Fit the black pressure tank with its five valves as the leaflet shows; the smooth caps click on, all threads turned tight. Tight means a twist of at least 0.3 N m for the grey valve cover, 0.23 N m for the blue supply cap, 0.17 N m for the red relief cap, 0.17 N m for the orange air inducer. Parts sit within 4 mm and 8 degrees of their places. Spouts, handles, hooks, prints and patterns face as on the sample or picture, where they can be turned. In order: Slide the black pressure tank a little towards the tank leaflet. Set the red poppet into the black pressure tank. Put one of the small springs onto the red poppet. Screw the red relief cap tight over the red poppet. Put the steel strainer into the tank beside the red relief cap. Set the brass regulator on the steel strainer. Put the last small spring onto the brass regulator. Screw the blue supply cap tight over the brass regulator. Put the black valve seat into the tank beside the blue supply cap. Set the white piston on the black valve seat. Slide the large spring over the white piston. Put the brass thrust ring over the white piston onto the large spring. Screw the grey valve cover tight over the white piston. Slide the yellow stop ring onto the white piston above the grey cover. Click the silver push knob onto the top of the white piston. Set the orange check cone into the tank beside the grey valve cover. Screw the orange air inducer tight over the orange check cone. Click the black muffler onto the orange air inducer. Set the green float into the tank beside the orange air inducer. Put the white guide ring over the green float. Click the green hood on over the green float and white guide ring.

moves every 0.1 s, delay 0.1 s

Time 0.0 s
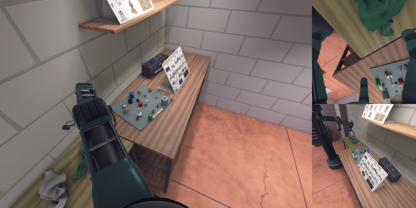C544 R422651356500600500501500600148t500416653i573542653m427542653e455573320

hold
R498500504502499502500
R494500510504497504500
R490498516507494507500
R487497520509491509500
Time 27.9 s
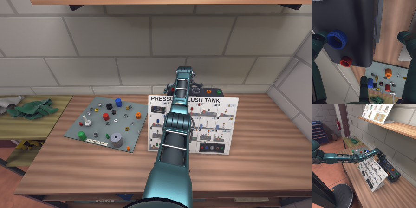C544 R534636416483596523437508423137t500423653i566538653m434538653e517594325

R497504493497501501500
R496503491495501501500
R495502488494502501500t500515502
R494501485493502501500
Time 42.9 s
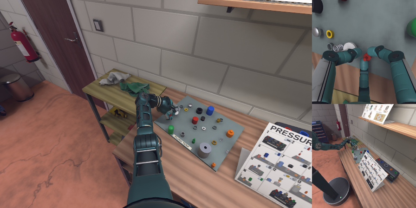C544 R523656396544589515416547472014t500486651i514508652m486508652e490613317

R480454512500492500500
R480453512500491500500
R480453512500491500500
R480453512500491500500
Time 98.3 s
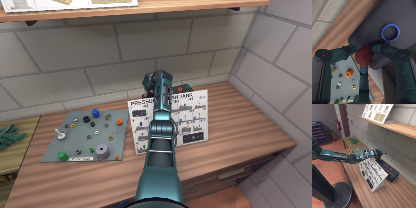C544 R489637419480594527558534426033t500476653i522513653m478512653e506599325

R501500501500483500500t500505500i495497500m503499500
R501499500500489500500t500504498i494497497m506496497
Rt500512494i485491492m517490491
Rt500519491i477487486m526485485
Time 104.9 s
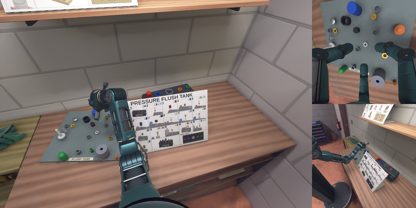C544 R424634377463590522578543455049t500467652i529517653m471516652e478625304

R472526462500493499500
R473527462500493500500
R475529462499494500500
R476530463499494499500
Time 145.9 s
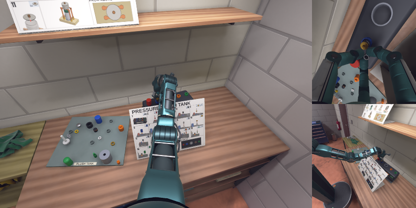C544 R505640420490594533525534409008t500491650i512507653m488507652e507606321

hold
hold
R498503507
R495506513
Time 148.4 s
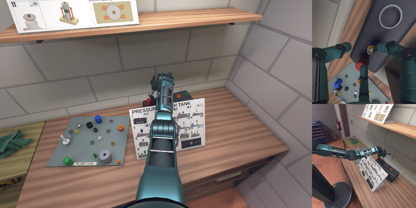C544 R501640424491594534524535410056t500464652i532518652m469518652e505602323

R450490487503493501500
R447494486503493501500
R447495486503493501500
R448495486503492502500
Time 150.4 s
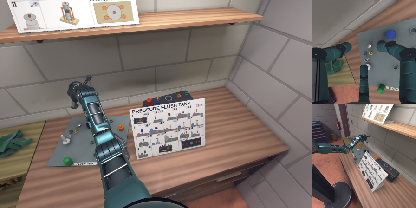C544 R394629397459581541557558442056t500464652i532518652m469518652e461610309

R497503499
hold
hold
B500500499
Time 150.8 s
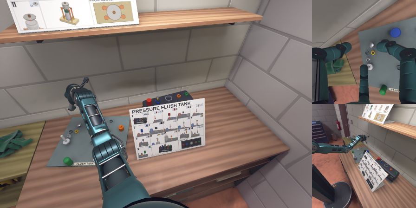C544 R391631396458581541558559443056t500464652i532518652m469518652e460610308

B502500490
B505500478
B507500470
R502501503500500500500 B505500475
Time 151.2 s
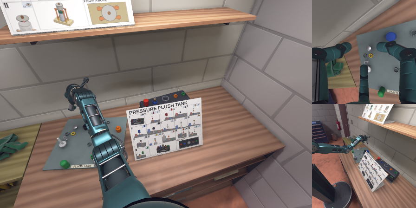C544 R391631396458581541558559443056t500464652i532518652m469518652e460610309

hold
R499499498
hold
hold
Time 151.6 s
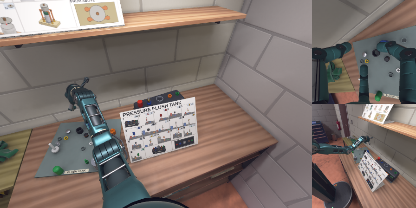C544 R391631396458581541558559443056t500464652i532518652m469518652e460610308

hold
hold
hold
hold
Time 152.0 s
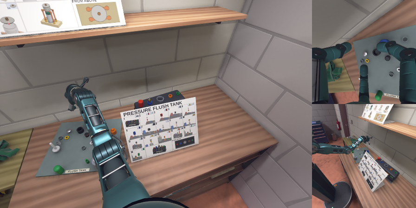C544 R391631396458581541558559443056t500464652i532518652m469518652e460610308

hold
hold
hold
R501503501e500503500
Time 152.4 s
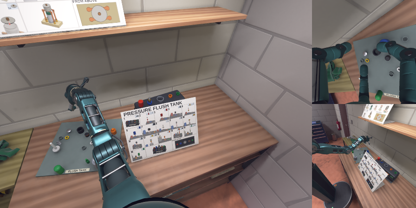C544 R391631396458581541558559443056t500464652i532518652m469518652e460610308

R500509500e500509500
R500516500e500516500
R500522500e500521500
R500527500e501523499
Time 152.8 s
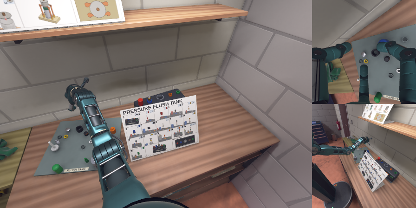C544 R391632396458581541558559443056t500464652i532518652m469518652e460609308

R500525500e500522499
R500522500e500521500
R500521500e500521500
R500520500e500521500
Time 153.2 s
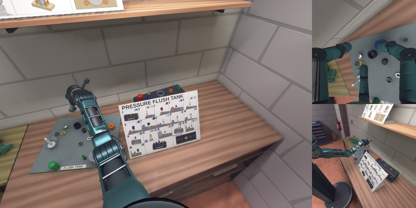C544 R391633396458581541558559443056t500464652i532518652m469518652e460609308

R500521500e500521500
R500520500e500521500
R500521500e500521500
R500520500e500521500
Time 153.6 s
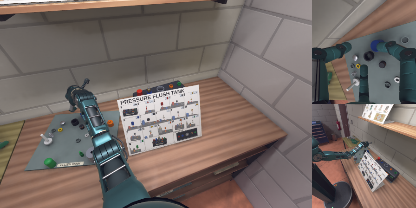C544 R391633396458581541558559443056t500464652i532518652m469518652e460609308

R500520500e500521500
R500520500e500521500
R500517500e500520501
R501511500e500517501
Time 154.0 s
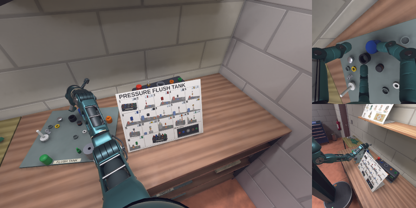C544 R391633396458581541558559443056t500464652i532518652m469518652e460609308

R501504500
hold
R500500500
hold
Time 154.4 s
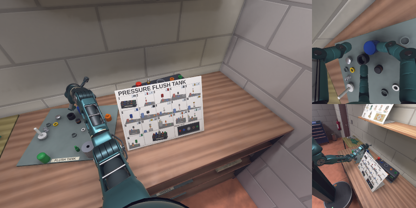C544 R391631396458581541558559443056t500464652i532518652m469518652e460610308

hold
R500503500
R499507500
R499512499
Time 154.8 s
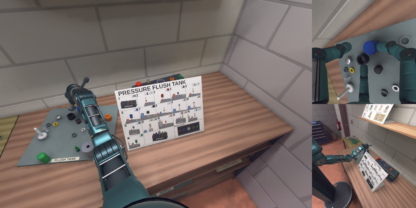C544 R391632396458581541558559443056t500464652i532518652m469518652e460610308

R499514499
R500510500
hold
hold
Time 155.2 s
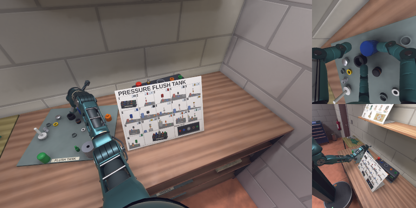C544 R391636396458581541558559443056t500464652i532518652m469518652e460611307

hold
R494507506
R488514512
R488516512
R493515508
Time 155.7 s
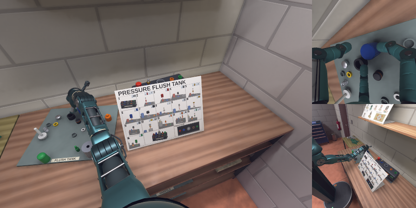C544 R389639399458581541558559443056t500464652i532518652m469518652e458607310

R497509504
hold
hold
hold
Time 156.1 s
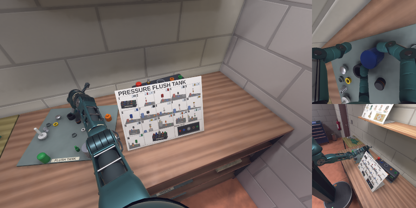C544 R387643401458581541558559443056t500464652i532518652m469518652e457601312

Rt500502500i498499500m502499500
Rt500508500i493496500m507496500
Rt500511500i490494500m510494500
Rt500505500i496498500m504498500
Rt500502499i497498499m504498499
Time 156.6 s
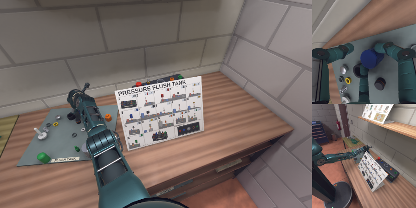C544 R387643401458581541558559443043t500471652i526515652m474515652e457601312

Rt500503498i493496497m507496497
Rt500505498i490494496m510494496
R500498500i491495496
R501487500
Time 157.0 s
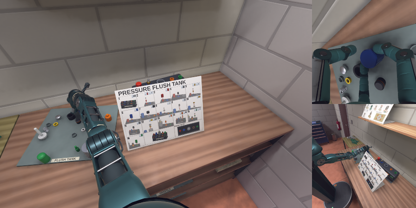C544 R387643401458581541558559443038t500475651i525514652m475514652e457601312

R501474500500499500500
R503461500
R506453499500498500500
R513449499500498500500
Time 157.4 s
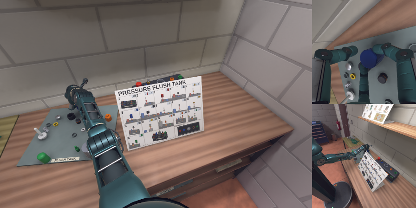C544 R387634401458581541558559444036t500477650i524514651m475514652e457602312

R519450498500498500500
R528454498500497500500
R537461498500497500500
R545470498499497500500
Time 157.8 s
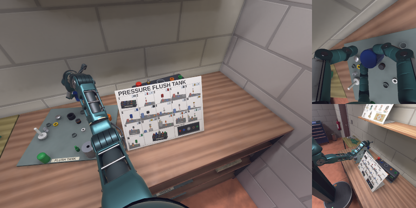C544 R397611400456581540560559447036t500477650i524514651m475514652e463602315

R549477499499497500500
R552481501
R553483502500498500500
R553485503
